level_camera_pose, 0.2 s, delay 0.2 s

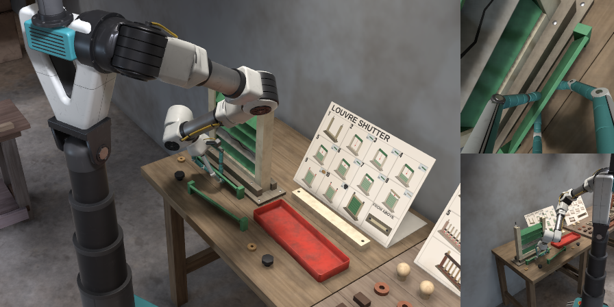R -28 1176 1618, 44 86 25, -69 50 -52, 39, tips 0 3 199, 33 20 199, -31 18 199. Base. Camera 1206, 0 56 83, 100 0 0
R493794654544586525431550448039t500500500i500500500m500500500 B500500500

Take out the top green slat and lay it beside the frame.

R491794653544586525431550448040t500498500i502501500m498501500
